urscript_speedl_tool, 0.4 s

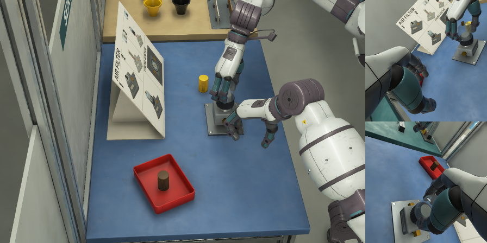R 159 1145 1267, 0 100 0, -55 0 -83, 46, tips 22 24 153, 29 91 155, 6 91 155. L 204 1064 993, 1 100 0, 87 -1 -50, 60, tips 21 -18 153, 30 -99 154, 6 -98 154. Camera 2126, 1 71 70, 100 -1 0

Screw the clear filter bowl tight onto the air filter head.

speedl(in_tool([-0.003, 0.004, 0.022, 0.00, 0.00, 0.43]), a=5) # right
rq_move(188) # right
set_thumb([-0.001, -0.005, 0.000]) # right
set_index([0.000, 0.000, 0.000]) # right
set_middle([0.000, 0.000, 0.000]) # right
speedl(in_tool([0.000, 0.000, 0.000, 0.00, 0.00, 0.00]), a=5) # left
rq_move(125) # left
set_thumb([0.000, 0.000, 0.000]) # left
set_index([0.000, 0.000, 0.000]) # left
set_middle([0.000, 0.000, 0.000]) # left
